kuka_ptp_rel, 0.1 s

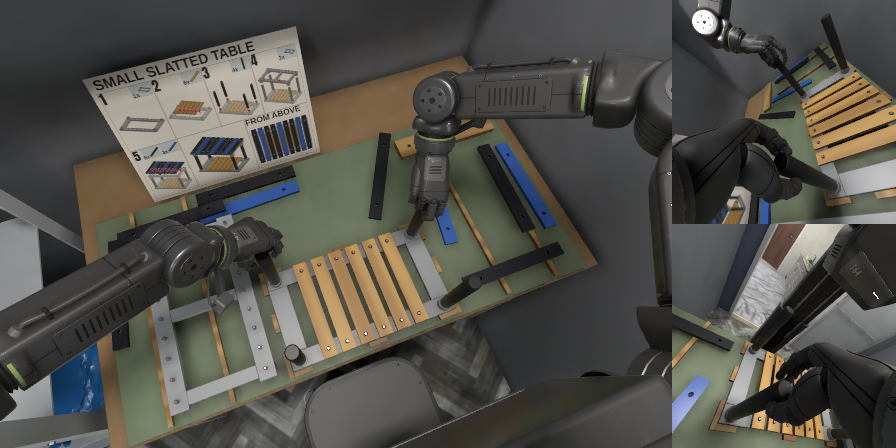R joints 102 35 -126 88 136 -80 -124, 440 -178 202, 0 -1 -100, -94 35 0, 29, tips 13 19 105, 20 59 105, 5 60 105, -8 34 55, -18 32 50. L joints 105 54 -127 117 98 -29 -17, 444 141 199, 0 2 -100, -34 94 2, 28, tips 12 -18 104, 20 -59 105, 6 -60 105, -9 -34 53, -19 -34 48. Torso joints 852. Base. Camera 211 103 847, 35 -15 -92, -35 -94 2

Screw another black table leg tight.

R: PTP_REL {A1 0.05, A2 0.01, A3 0.01, A4 0.03, A5 0.02, A6 -0.03, A7 0.03}
R: GRIP(25.3)
L: PTP_REL {A1 -5.47, A2 1.53, A3 6.43, A4 3.11, A5 -12.35, A6 -7.54, A7 17.03}
L: GRIP(28.4)
